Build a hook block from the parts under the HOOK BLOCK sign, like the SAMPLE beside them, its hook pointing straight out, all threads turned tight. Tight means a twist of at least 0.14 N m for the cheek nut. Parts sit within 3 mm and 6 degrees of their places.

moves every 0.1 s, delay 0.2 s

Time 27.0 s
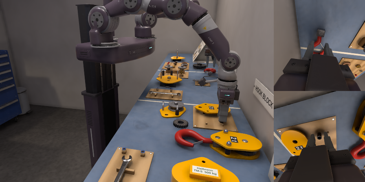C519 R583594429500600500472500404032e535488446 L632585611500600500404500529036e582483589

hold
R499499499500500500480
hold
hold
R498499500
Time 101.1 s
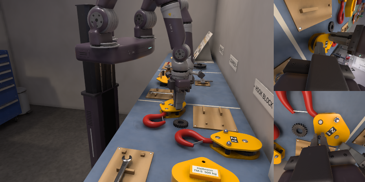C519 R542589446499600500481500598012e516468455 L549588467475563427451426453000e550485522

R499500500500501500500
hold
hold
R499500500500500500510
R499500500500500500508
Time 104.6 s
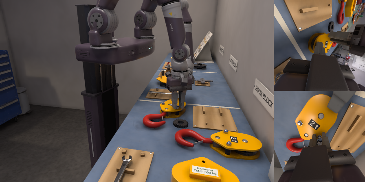C519 R541589446499600500596501528020e517467455 L549588467475563427451426453000e550485522

R499499501500489500500
hold
R500500500500500500480
hold
hold
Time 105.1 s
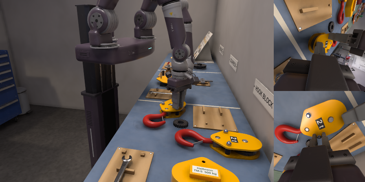C519 R542589446499600500578501562020e517467455 L549588467475563427451426453000e550485522

hold
R499499500500504500500
R499499500500523500500
R500499500499542500500
R500499500499551500500
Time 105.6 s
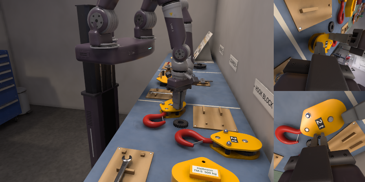C519 R541589446499600500582501557012e517467454 L549588467475563427451426453000e550485522

R500499501500553500500
R500500501500554499500
R500500501500553499500
R500500500500553500500
R500500500500553500500
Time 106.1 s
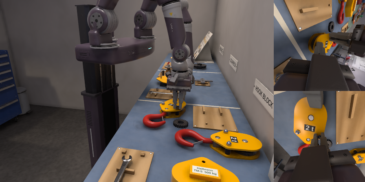C519 R541589446499600500593501464012e517467455 L549588467475564427451427453000e550485522

R501500500499553500500
R501500500499554500500
R501500500500554499500
R501500500500553499500
R501500500499554499500
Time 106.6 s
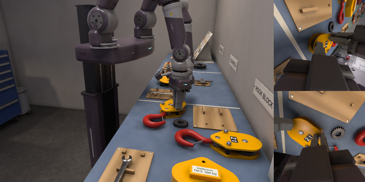C519 R541589446498600500520500402012e518467455 L549588467475563427451426453000e550485522

R501500500499554499500
R501500499500553499500
R501500499500553499500
R501500499499553500500
R501500499499554499500
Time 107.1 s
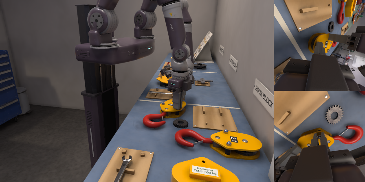C519 R541589446499600500428499431012e518467454 L549588467475563427451426453000e550485522

R500500499499553499500
R500500499499553499500
R500500499499553500500
R500500499499554500500
R500500499499553499500
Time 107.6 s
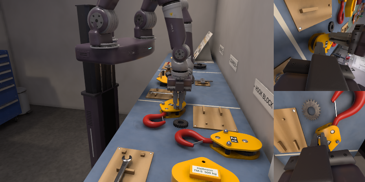C519 R541589446499600500403499524012e518467455 L549588467475563427451426453000e550485522

R500500499499554499500
R500500499499554500500
R499500499499550500500
R499500499499530500500
R499500499500511500500
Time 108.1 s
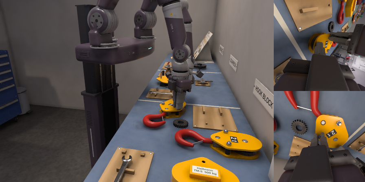C519 R542589446499600500468499595012e518467455 L549588467475563427451426453000e550485522

hold
hold
R499500500499499500510
R499500500499499500508
hold
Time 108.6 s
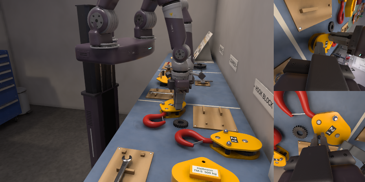C519 R542589446499600500486500599012e518467454 L549588467475563427451426453000e550485522

R499499500
R499499500500496500500
R500499500500478500500
R500499501500458500500
R499500501501448500500
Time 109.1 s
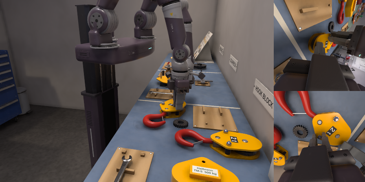C519 R541589446499600499479500598020e518467455 L549588467475563427451426453000e550485522

R499500500501446500500
R500499500500447500500
R500499500500446500500
R499499500500446500500
R499499500500447500500
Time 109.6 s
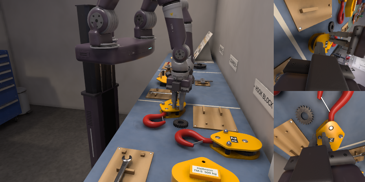C519 R542589446499600500408499539020e518467454 L549588467475563427451426453000e550485522

R499499501500447500500
R499500501500447501500
R499500500500447501500
R500500500500446500500
R500499500500446500500
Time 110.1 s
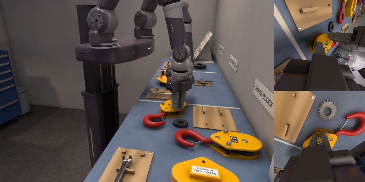C519 R541589446499600500418499443020e518467454 L549588467475563427451426453000e550485522

R499499500500446500500
R499499501500447501500
R499500501500447501500
R499500500500447500500
R499499500500447500500
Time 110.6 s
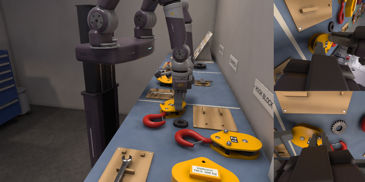C519 R542589446499600500505500400020e519466454 L549588467475563427451426453000e550485522

R500499500500447500500
R500499500500447500500
R499500500500446500500
R499500501500446500500
R499499501500446500500
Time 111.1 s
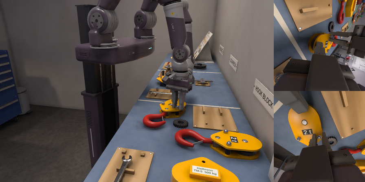C519 R542589446499600500587500450020e519466454 L549588467475563427451426453000e550485522

R500499500500447500500
R500499500500447500500
R499499500500451500500
R499500501500469500500
R500500501500489500500
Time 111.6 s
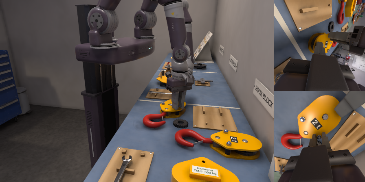C519 R542589446499600500588501547020e520466454 L549588467475563427451426453000e550485522

R500499500
R499499500500500500480
hold
hold
hold
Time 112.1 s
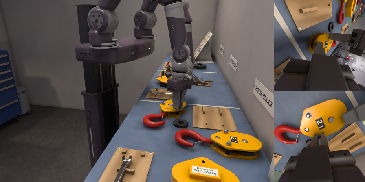C519 R542589446499600500578501562012e520466454 L549588467475563427451426453000e550485522

R499499500500504500500
R499499500500523500500
R499500500500542500500
R500500501500551500500
R500500501499553500500
R500500501499553500500
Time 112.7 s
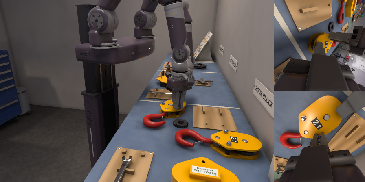C519 R541589446499600500594501533012e520466453 L549588467475563427451426453000e550485522

R500500501500554500500
R500500501500554499500
R500500501500553499500
R501500500500553500500
R501500500500553500500
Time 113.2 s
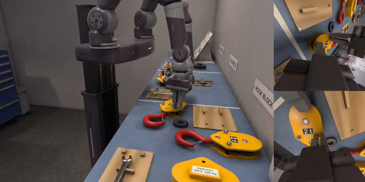C519 R541589446499600500579501438012e520466454 L549588467475564427451427453000e550485522

R501500500499553499500
R501500500499554499500
R501500500500554499500
R501500500500553499500
R501500499499553499500
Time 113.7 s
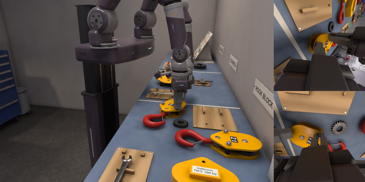C519 R541589446499600500490500401012e520466454 L549588467475563427451426453000e550485522

R501500499499553499500
R501500499499554499500
R501500499499554499500
R501500499499553499500
R500500499499553500500
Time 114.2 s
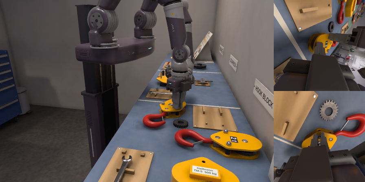C519 R541589446499600500411499455012e520466454 L549588467475563427451426453000e550485522

R500500499499553500500
R500500499499554500500
R500500499499554499500
R500500499499553499500
R499500499499553500500
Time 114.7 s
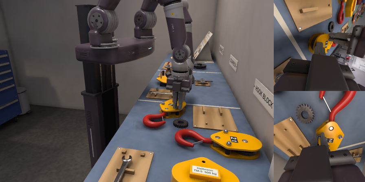C519 R542589446499600500415499552012e520467454 L549588467475563427451426453000e550485522

R499500499499550500500
R499500499500531500500
hold
hold
R499500500499500500510
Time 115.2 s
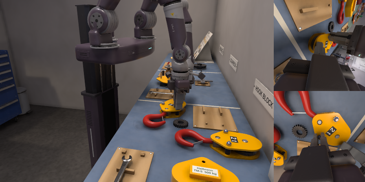C519 R542589446499600500484500599012e519467454 L549588467475563427451426453000e550485522

R499500500499500500508
hold
R499499500
R499499500500496500500
R499499500500477500500
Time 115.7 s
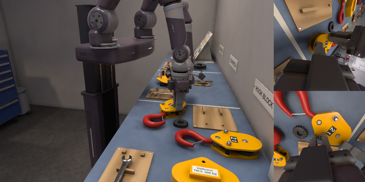C519 R542589446499600500486500599020e519467454 L549588467475563427451426453000e550485522

R500499500500458500500
R500499501500448500500
R500500501501447500500
R499500500501446500500
R499500500500446500500
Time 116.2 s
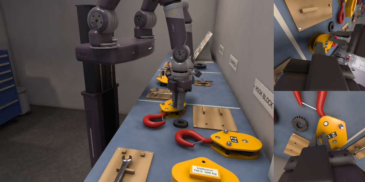C519 R542589446499600499438500578020e519466454 L549588467475563427451426453000e550485522

R499499500500447500500
R499499501500446501500
R499499500500447500500
R500500500500447500500
R500499500500446500500
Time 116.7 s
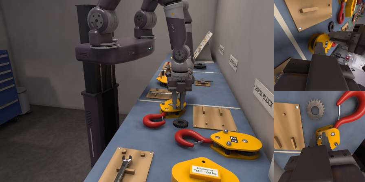C519 R541589446499600500401499489020e520466454 L549588467475563427451426453000e550485522

R499499501500446500500
R499499501500447500500
R499500500500446501500
R499500500500446501500
R500499500500447500500
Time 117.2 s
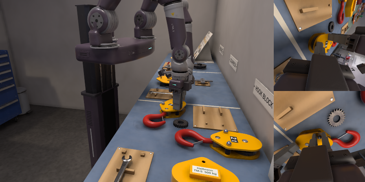C519 R542589446500600500456500410020e520466454 L549588467475563427451426453000e550485522

R500499500500447500500
R499500500500447500500
R499500501500447500500
R499499501500446500500
R499499501500447500500
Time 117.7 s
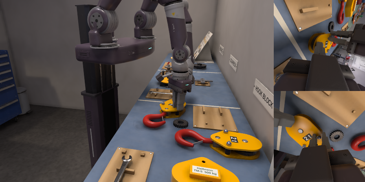C519 R542589446499600500552500415020e521466453 L549588467475563427451426453000e550485522

R499499500500447500500
R500499500500447500500
R500499500500447500500
R499500500500446500500
R499500500500450500500
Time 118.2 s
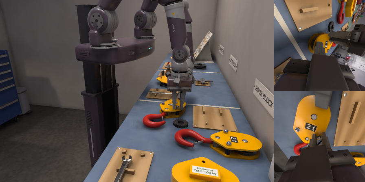C519 R542589446499600500600501499020e521466453 L549588467475563427451426453000e550485522

R500499500500469500500
hold
R499499501
R499500501500500500480
hold
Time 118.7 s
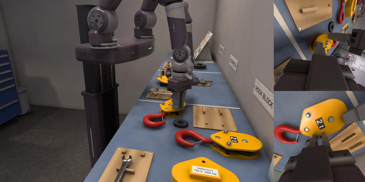C519 R542589446499600500578501562020e521466453 L549588467475563427451426453000e550485522

hold
hold
R499500500500504500500
R499500500500523500500
R499500500500543500500
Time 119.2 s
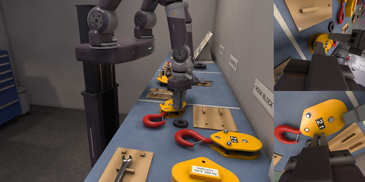C519 R542589446499600500579501562012e521466453 L549588467475563427451426453000e550485522

R500500500500551500500
R500500501499553500500
R500500501499553500500
R500500501500553500500
R500500501500554499500
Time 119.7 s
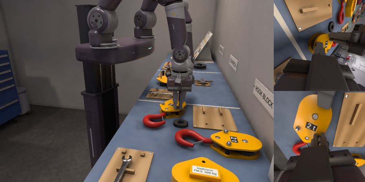C519 R541589446499600500599501484012e521466453 L549588467475564427451427453000e550485522

R500500500500553499500
R501500500500553499500
R501500500500554500500
R501500500500554500500
R501500500499553499500
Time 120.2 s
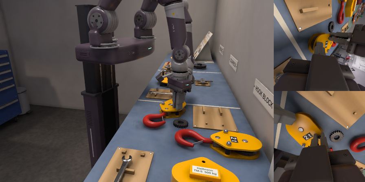C519 R541589446499600500539501408012e521466453 L549588467475563427451426453000e550485522

R501500500499553499500
R501500500500554499500
R501500499500553499500
R501500499499553499500
R501500499499553500500
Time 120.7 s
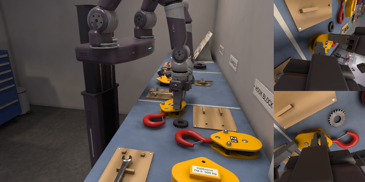C519 R541589446499600500443499418012e521466453 L549588467475563427451426453000e550485522

R501500499499554500500
R500500499499553499500
R500500499499553499500
R500500499499554499500e495502501 Le500501498
R500500499500554499500
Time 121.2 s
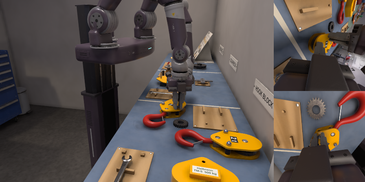C519 R541589446499600500400499504012e521466453 L549588467475563427451426453000e550485522

R500500499499553499500
R500500499499554500500
R499500499499553500500
R499500499499549500500
R499500499500531500500
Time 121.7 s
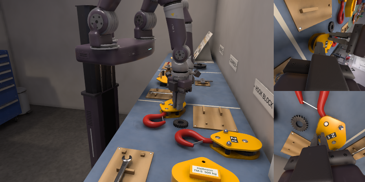C519 R542589446499600500450499587012e520467454 L549588467475563427451426453000e550485522

hold
hold
hold
R499500500499500500510
R499500500499500500508
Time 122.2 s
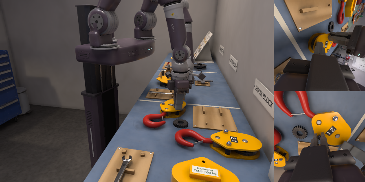C519 R542590446499600500486500599012e520467454 L549588467475563427451426453000e550485522

R499500500500499500500
hold
R499499500500488500500
R499499500500466500500
R499499500500451500500
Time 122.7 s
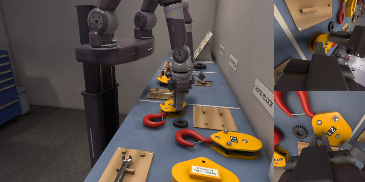C519 R542590446499600500484500599020e520467454 L549588467475563427451426453000e550485522

R499500501500447500500
R500500501500447500500
R500499500500447500500
R500499500500446500500
R499499500500446501500
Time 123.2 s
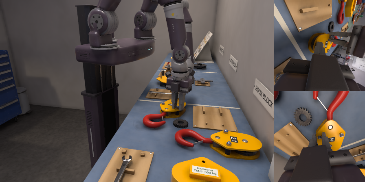C519 R542590446499600499412500548020e520467454 L549588467475563427451426453000e550485522

R499500501500447501500
R499500501501447500500
R499499500501447500500
R499499500500446500500
R499500500500446500500
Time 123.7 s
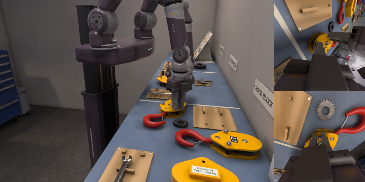C519 R542590446499600500413499451020e520467454 L549588467475563427451426453000e550485522

R499500501500446500500
R500499501500447500500
R500499500500447501500
R499500500500447501500
R499500500500446500500
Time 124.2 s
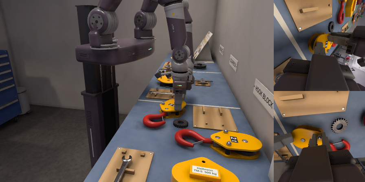C519 R542590446499600500495500400020e521466453 L549588467475563427451426453000e550485522

R500499500500446499500
R500499500500446500500
R499499501500446500500
R499500501500447500500
R499500500500447500500
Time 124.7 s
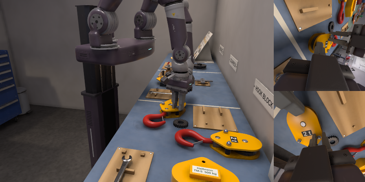C519 R542590446499600500582501443020e521466453 L549588467475563427451426453000e550485522

R499499500500447500500
R499499501500447500500
R500499501500447500500
R500499500500459500500
R499500500500480500500
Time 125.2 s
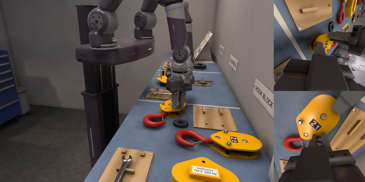C519 R541590446499600500593501538020e521466453 L549588467475563427451426453000e550485522

R499500500500495500500
hold
R500499500500500500480
hold
hold
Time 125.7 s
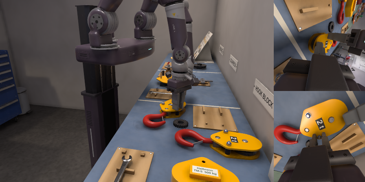C519 R542590446499600500578501562020e522466453 L549588467475563427451426453000e550485522

hold
R499500501500512500500
R499500501500533499500
R499500501500548499500
R499500501500551500500
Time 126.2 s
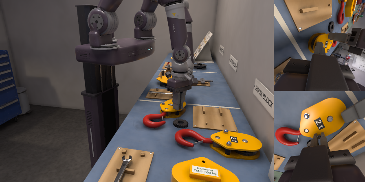C519 R542590446499600500586501551012e522466453 L549588467475563427451426453000e550485522

R500500501500551500500
R500500501500552500500
R500500501500552500500
R500500501500552500500
R501500501500552500500
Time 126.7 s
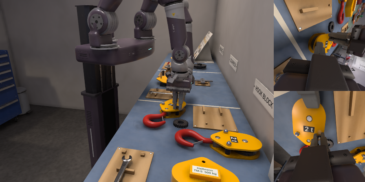C519 R541590446499600500590501457012e521466453 L549588467475564427451427453000e550484522

R501500501500552500500
R501500500500552500500
R501500500499552500500
R501500500499553500500
R501500500500553499500
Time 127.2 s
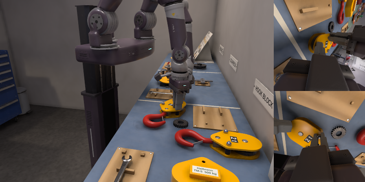C519 R541590446499600500515500401012e521466453 L549588467475563427451427453000e550485522

R501500500500552499500
R501500499500552499500
R501500499500553500500
R501500499500553500500
R501500499499553500500
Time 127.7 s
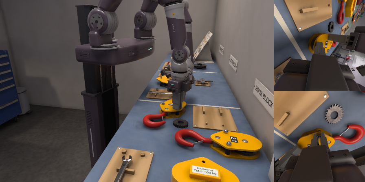C519 R541590446499600500426499433012e521466453 L550588467475563427451426453000e550485522

R501500499499552500500
R500500498500552499500
R500500498500552499500
R500500498500552500500
R500500499499553500500
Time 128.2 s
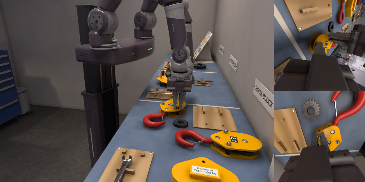C519 R541590446499600500403499524012e521466453 L550588467475563427451426453000e550485522

R499500499499553500500
R499500499500553500500
R499500499500553500500
R499500499499554500500
R500500500499542500500
